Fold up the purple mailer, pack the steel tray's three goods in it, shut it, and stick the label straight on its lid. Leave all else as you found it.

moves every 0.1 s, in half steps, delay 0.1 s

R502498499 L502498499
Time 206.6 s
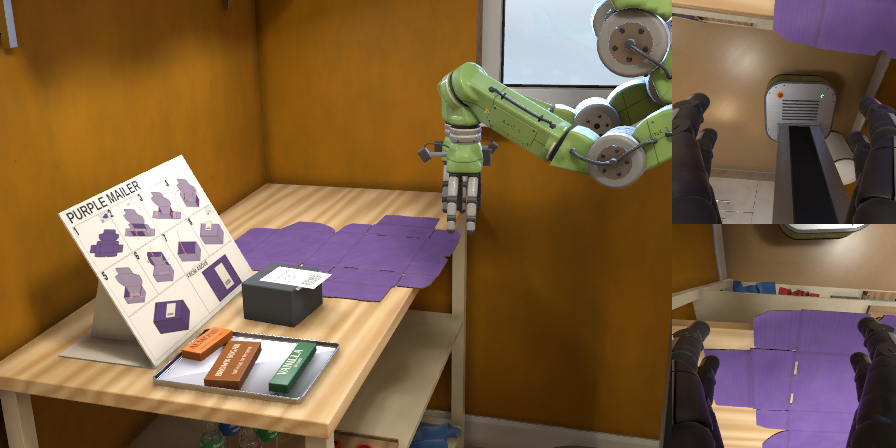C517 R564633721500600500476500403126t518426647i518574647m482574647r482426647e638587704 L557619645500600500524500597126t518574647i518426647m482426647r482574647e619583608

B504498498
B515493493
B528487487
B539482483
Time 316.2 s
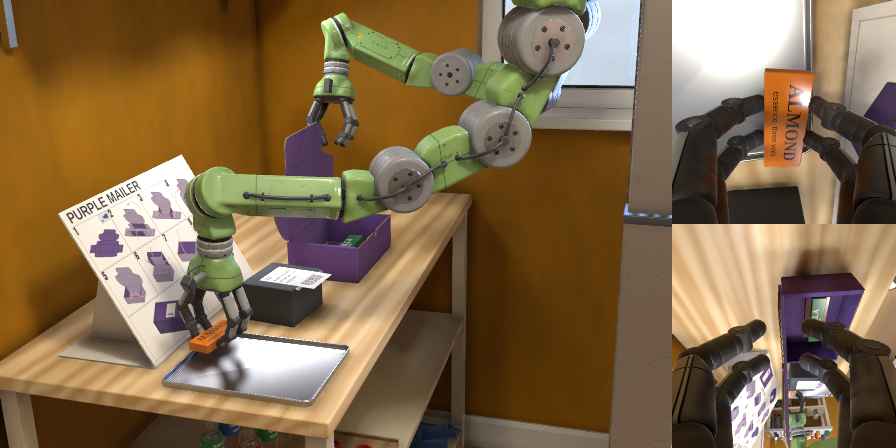C517 R492598734489594468593498463030t518477646i518523646m482523646r482478646e565559717 L440647582492600503411491544035t518528646i518477646m482475646r482526646e522584588

hold
L502496499
hold
hold
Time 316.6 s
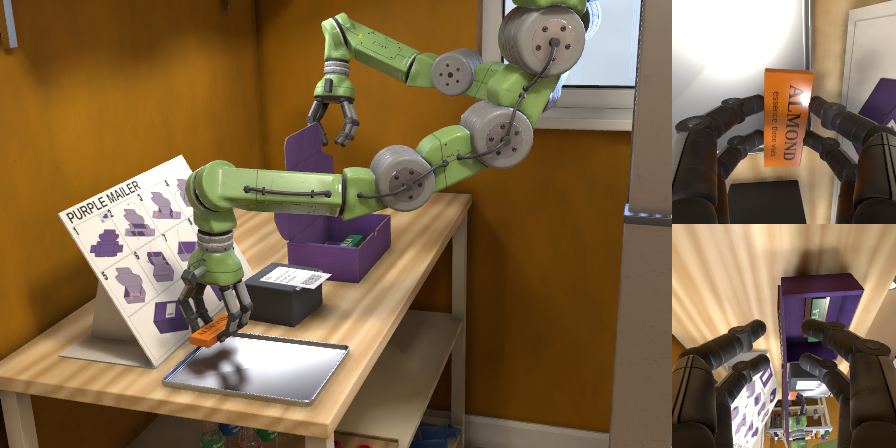C517 R492598734489594468593498463030t518477646i518523646m482523646r482478646e565559717 L440645582492600504411491544035t518528646i518477646m482475646r482526646e522583588

hold
hold
L502496501
L505496503
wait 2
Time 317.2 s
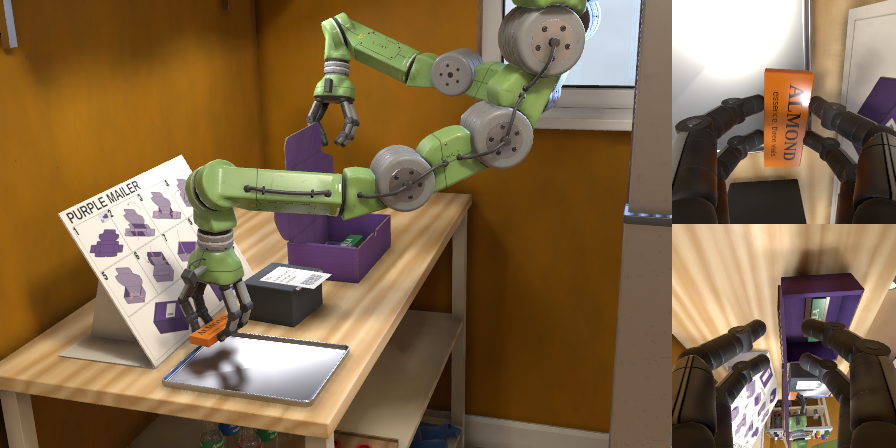C517 R492598734489594468593498463030t518477646i518523646m482523646r482478646e565559717 L440645582492600504411491544035t518528646i518477646m482475646r482526646e522583589

hold
L507466502
L512434507
L528416526
L546416547500498500500
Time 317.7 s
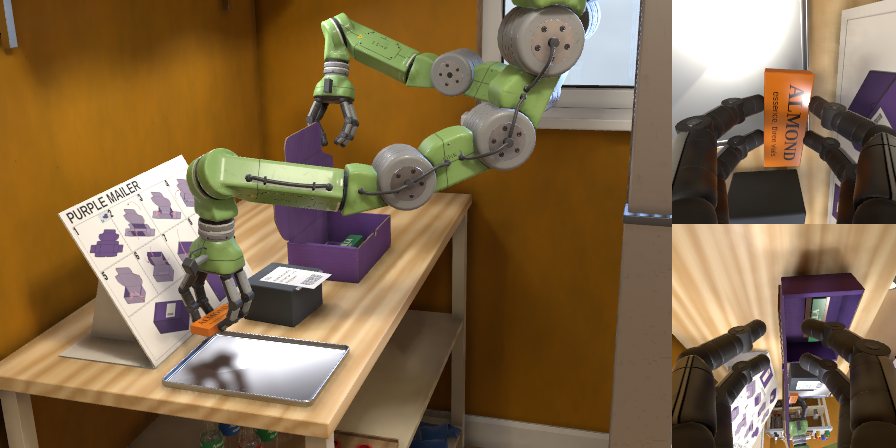C517 R492598734489594468593498463030t518477646i518523646m482523646r482478646e565559717 L441638582492600503411491544035t518528646i518477646m482475646r482526646e523582589

L561442572499496498500
L572476590499494498500
L577494599501494498500
L578498601501494498500
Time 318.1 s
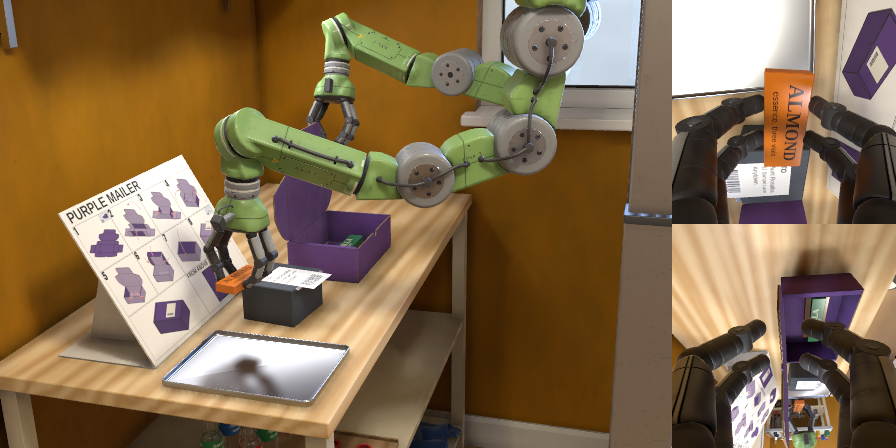C517 R492598734489594468593498463030t518477646i518523646m482523646r482478646e565559717 L455626599490600503409490541035t518528646i518477646m482475646r482526646e537586597

L578498601501494498500
L580498600501494498500
L580496600501494498500
L580498600499494498500
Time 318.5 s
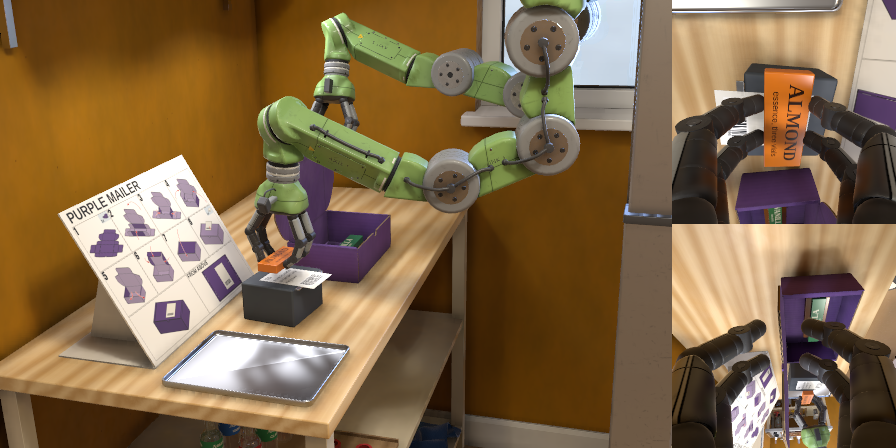C517 R492598734489594468593498463030t518477646i518523646m482523646r482478646e564559717 L471626621490600503407490537035t518528646i518477646m482475646r482526646e549590603

L574498604499494498500
L568500606501494498500
L556500611
L544502616501498498500
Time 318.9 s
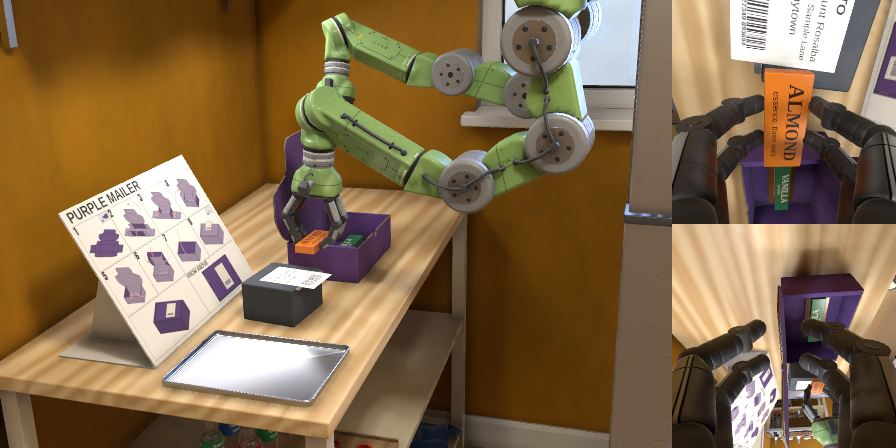C517 R492598734489594468593498463030t518477646i518523646m482523646r482478646e564559717 L486626644491600502406491532035t518528646i518477646m482475646r482526646e555592610

L541504619
L539504618
L537504618
L536502615502498499500
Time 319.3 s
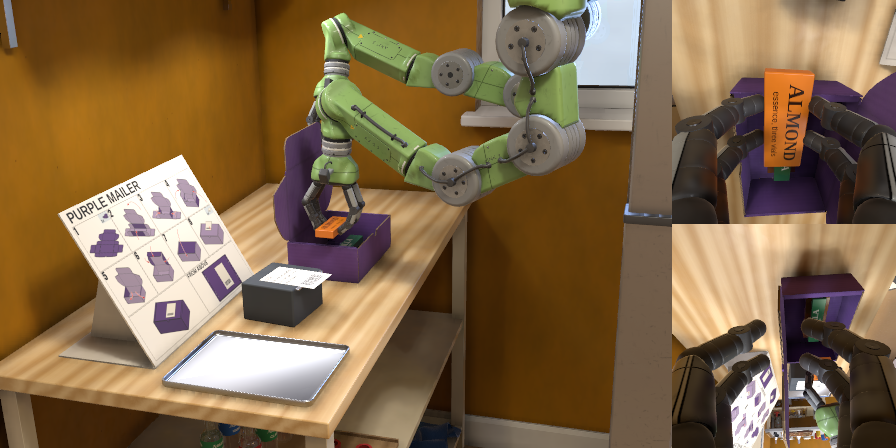C517 R492598734489594468593498463030t518477646i518523646m482523646r482478646e564559717 L493627670492600501406492532035t518528646i518477646m482475646r482526646e552591622

L530502593
L522500566
L511498534
L505498509
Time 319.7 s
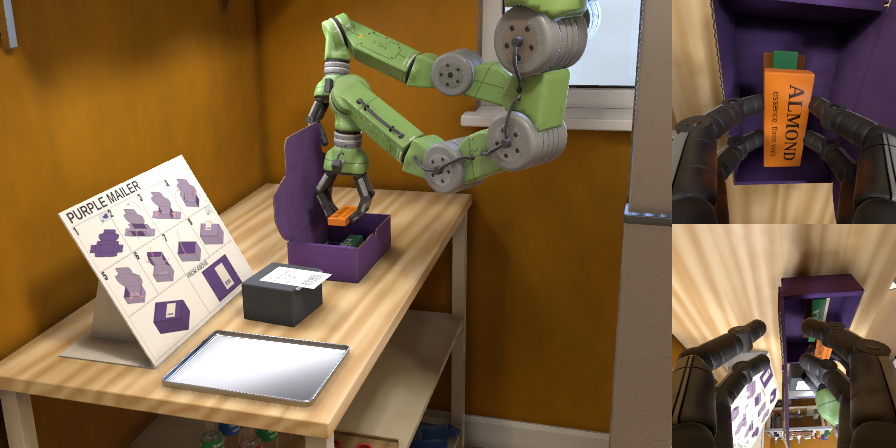C517 R492598734489594467593498463030t518477646i518523646m482523646r482478646e565559717 L499628688492600501405492531035t518528646i518477646m482475646r482526646e551589631

hold
hold
L501498498
hold
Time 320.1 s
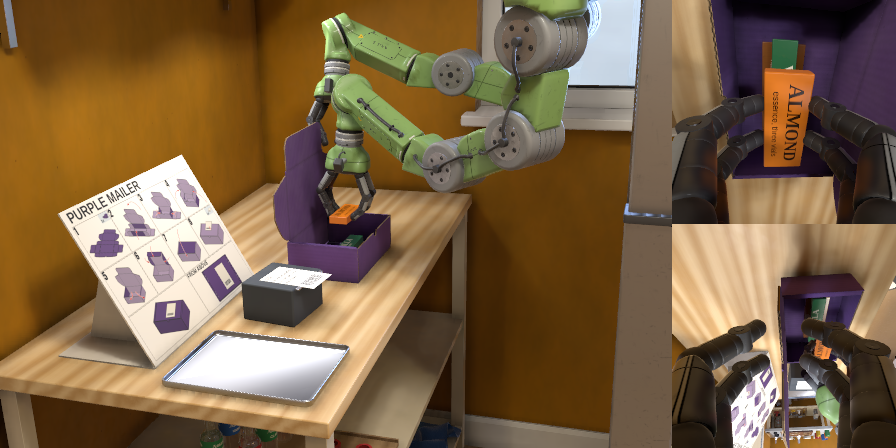C517 R492598734489594467593498463030t518477646i518523646m482523646r482478646e565559717 L499628688492600502405492531035t518528646i518477646m482475646r482526646e551589631

hold
L499500496
hold
hold
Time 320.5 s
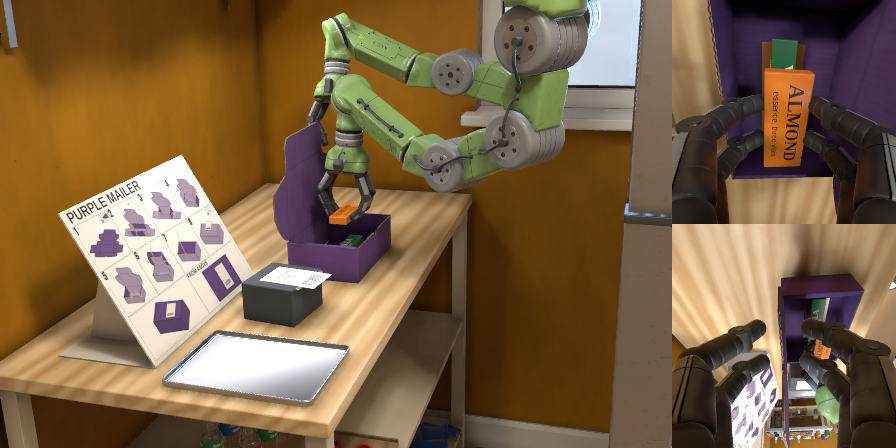C517 R492598734489594467593498463030t518477646i518523646m482523646r482478646e565559717 L498628688492600502405492531035t518528646i518477646m482475646r482526646e551589630

hold
L504518499
L504542499
L504558499
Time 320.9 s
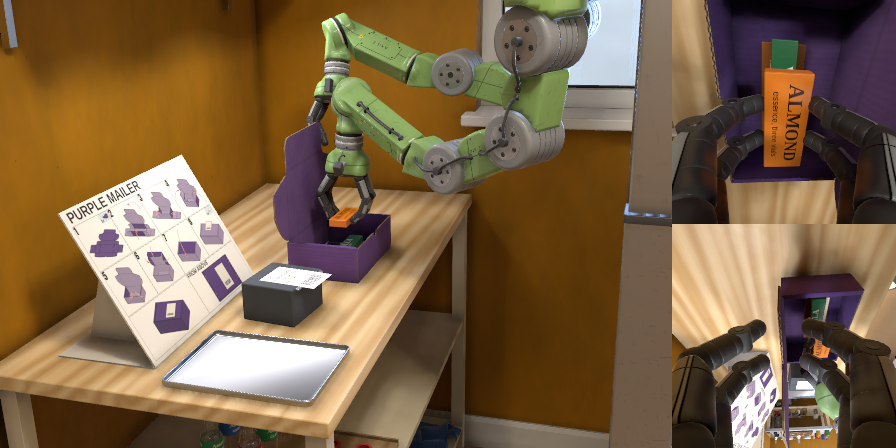C517 R493598734489594467593498463030t518477646i518523646m482523646r482478646e565559717 L499632688492600502405492531035t518528646i518477646m482475646r482526646e551591630

L504562499
L504548499
L503530497
L503514497
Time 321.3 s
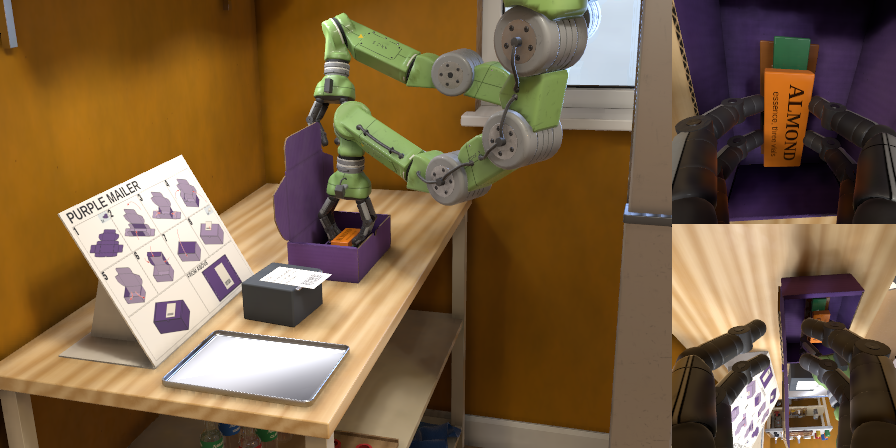C517 R492598734489594467593498463030t518477646i518523646m482523646r482478646e565559717 L499643689492600502405492531035t518528646i518477646m482475646r482526646e552595629

hold
L501498498
hold
Lt500494499i500509498m500511498r500487497
L499500498t500498499i500503499m500504499r500496499
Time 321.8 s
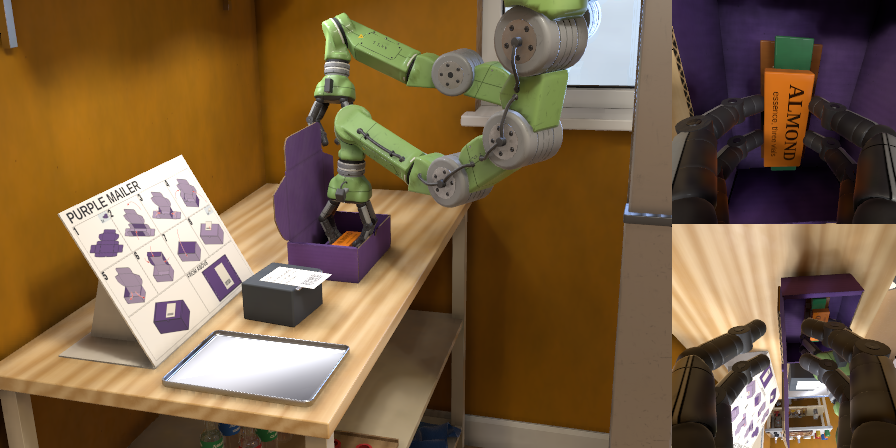C517 R492598734489594467593498463030t518477646i518523646m482523646r482478646e565559717 L499644689492600502405492531035t518528646i518476646m482475646r482526646e553596629

Lt500501500i500499500m500499500r500501500
Lt500501500r500501500
L501496498t500502500i500499500m500499500r500502500
Lt500502500i500498500m500498500r500502500
L501490498t500503500i500497500m500497500r500503500
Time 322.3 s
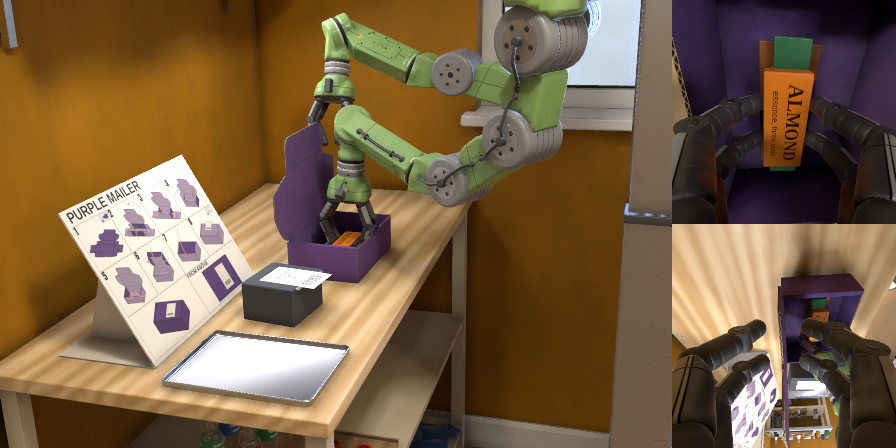C517 R492598734489594467593498463030t518477646i518523646m482523646r482478646e565559717 L499644689492600502405492531039t518530646i518474646m482473646r482528646e553595629

L499466498t500502500
L496438495t500501500i500495500m500496500r500503500
L488416478503500497500
L478406456507502494500i500496500r500502500
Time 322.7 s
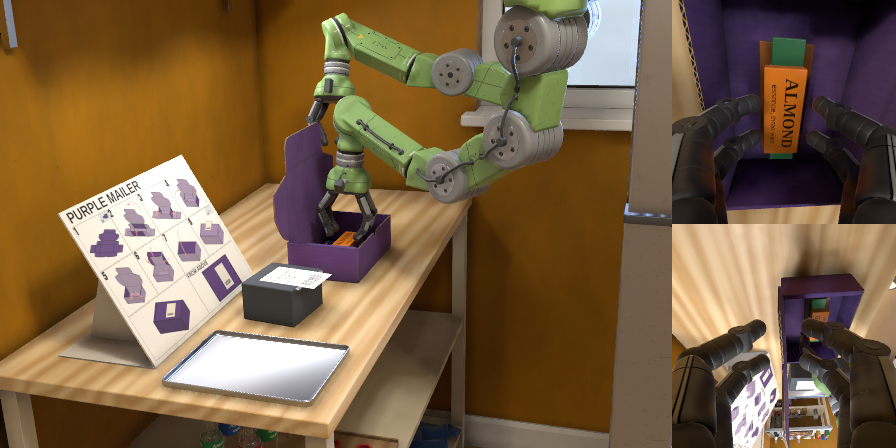C517 R492598734489594467593498463030t518477646i518523646m482523646r482478646e565559717 L498634688492600502405491531046t518532646i518470646m482469646r482531646e551592629

L467414432508504492500t500501500
L460426416509504489500t500501501
L458434408511504489500
L458434406511504489500
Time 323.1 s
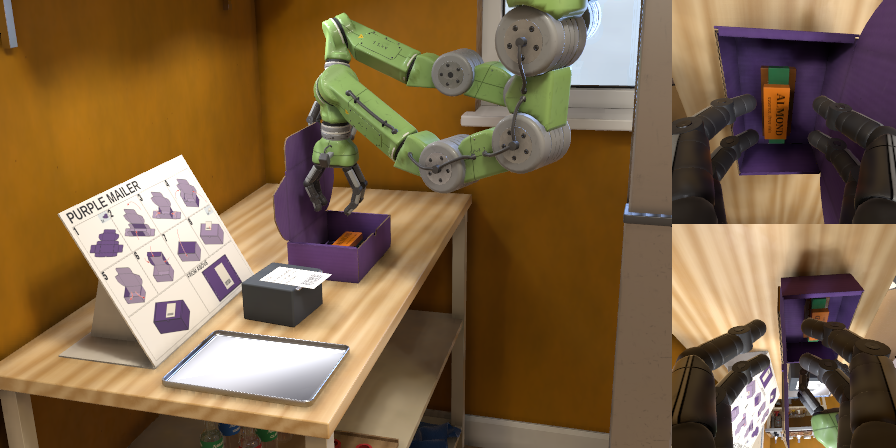C517 R492598734489594467593498463030t518477646i518523646m482523646r482478646e564559717 L491617673498599510406495533049t518533646i518467646m482468646r482532646e547584621

L453434411511504489500
L443434422513504488500
L424444459515502488500
L408456496520502488500
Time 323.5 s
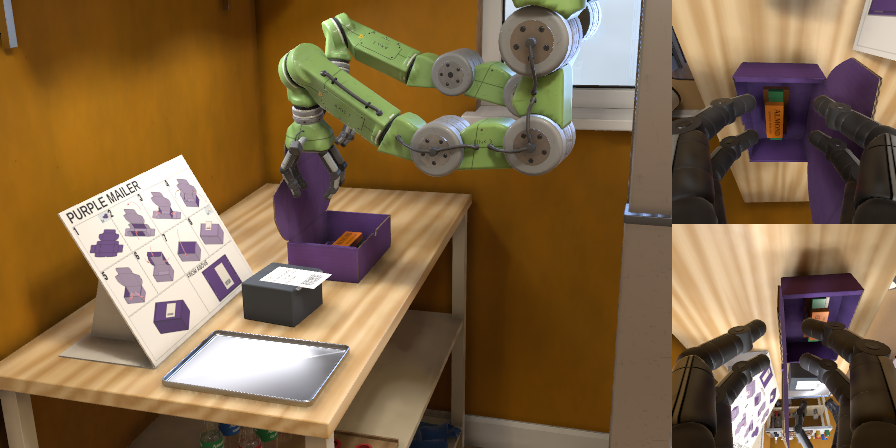C517 R493598734489594467593498463030t518477646i518523646m482523646r482478646e565559717 L482605658505598519406498535050t518533647i518467646m482468646r482533646e542575614

L417470517516500491500
L439480519513498496500
L472490512
L496494501
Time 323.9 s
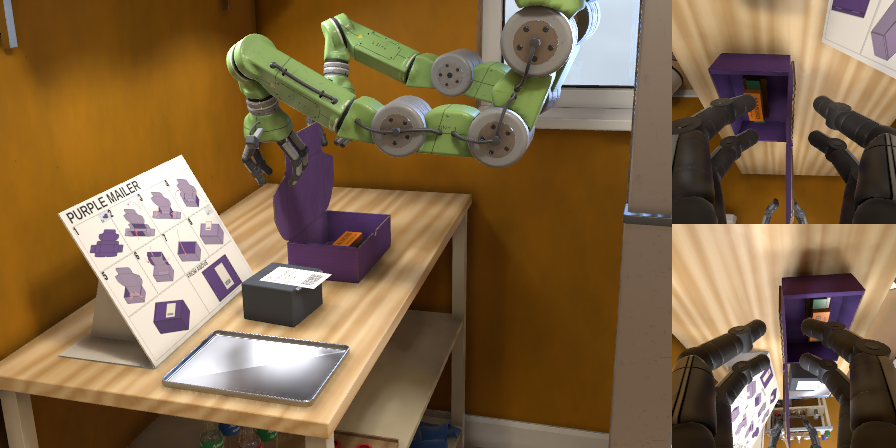C517 R492598734489594468593498463030t518477646i518523646m482523646r482478646e565559717 L465598659513594530407502536050t518533647i518467646m482468646r482533646e525567616

L506496498501500502500
hold
hold
hold
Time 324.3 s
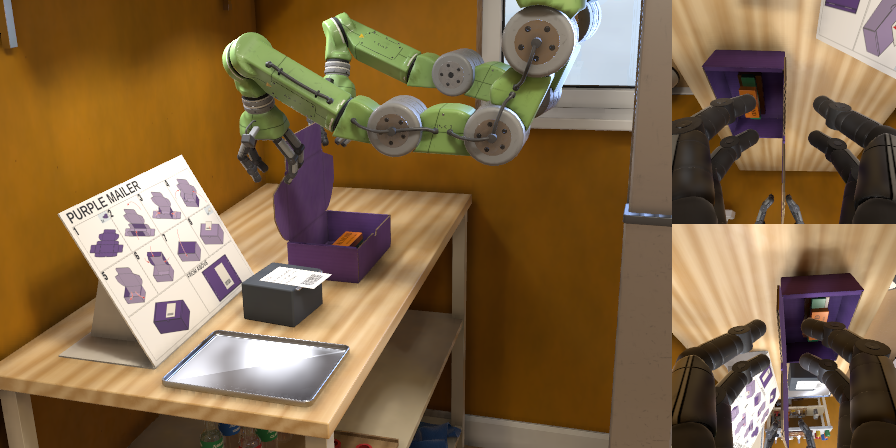C517 R493598734489594468593498463030t518477646i518523646m482523646r482478646e565559717 L464597660512594531406500535050t518533647i518467646m482468646r482533646e524567616

hold
L502500499
hold
hold
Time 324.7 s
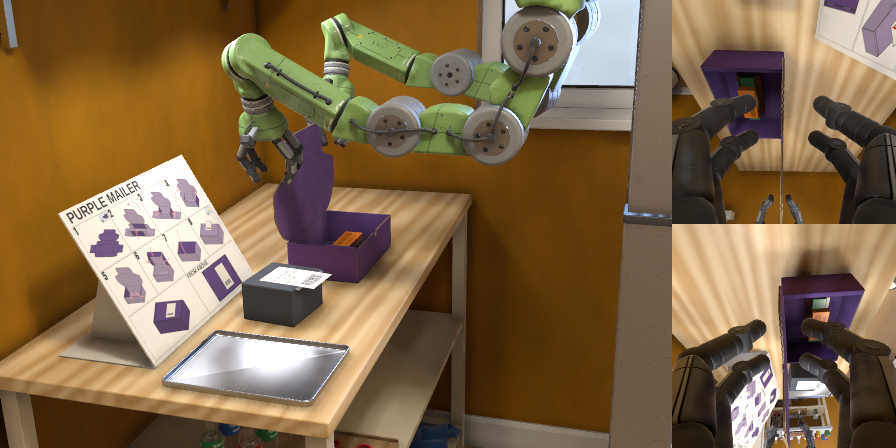C517 R492598734489594467593498463030t518477646i518523646m482523646r482478646e565559717 L463598660512594531406500535050t518533647i518467646m482468646r482533646e524567616

hold
hold
R496510495501498502500t500503500i500498500m500498500r500503500 L504510501t500497500i500502501m500502501r500498501
R493522489501496502500t500502499i500497499r500503499 L508524506t500491500i500508501m500508501r500492501e505514503
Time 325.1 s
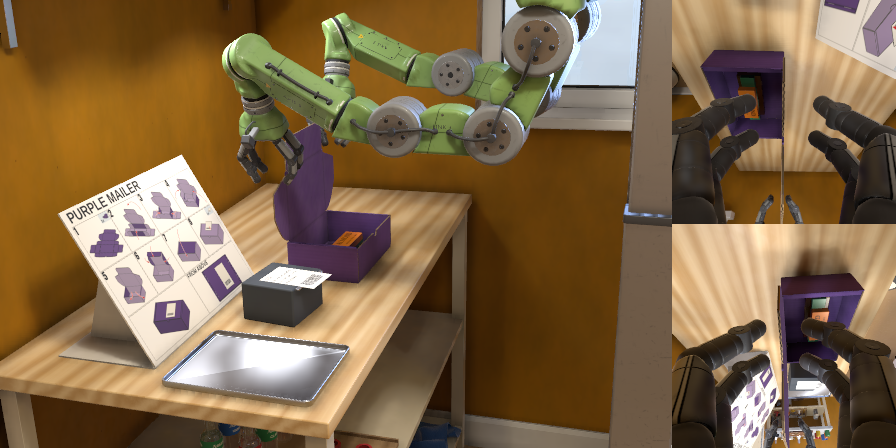C517 R492598734489594468593498463030t518477646i518523646m482523646r482478646e564559717 L464598660512594531406500535050t518533647i518467646m482468646r482533646e524568616

R494532485t500507498i500489497m500490497r500511497e494510500 L509536510t500488500i500511500m500512500r500488500e507522504
R496538485t500500501i500499500m500499500r500501500e498528492 L510538512t500492500i500508500m500508500r500492500e501512504
R498534486t500505499i500494498m500493498r500507498 L507534511t500496499i500507498m500507498r500493498
R499524490t500499501i500502502m500502502r500497502 L507524509t500498500i500502500m500502500r500497500
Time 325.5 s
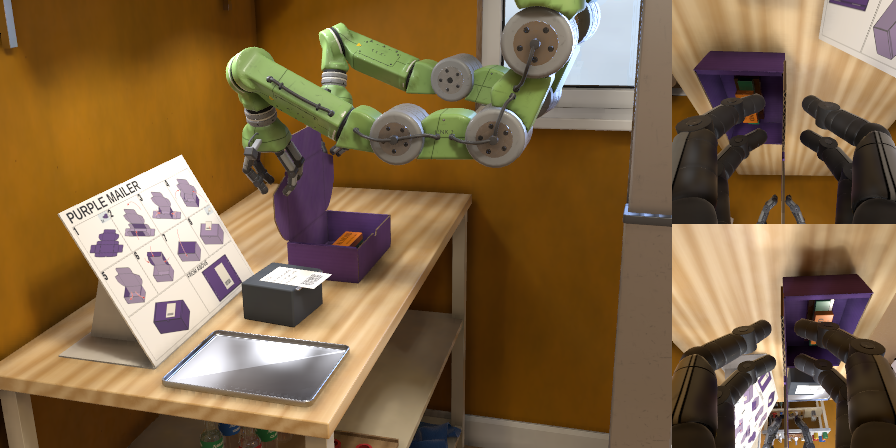C517 R491606731489594467593499464020t518481646i518517645m482517645r482484645e564565715 L465606663513594531407501536029t518522647i518477647m482478647r482523647e526572616

R500510494 L505510505t500498500i500502500m500502500r500497500
L504504499t500494498i500507498m500507498r500492498
Lt500499500i500500501m500501500r500499500
Rm500501500r500499500 Lt500496499i500505498m500506498r500494498
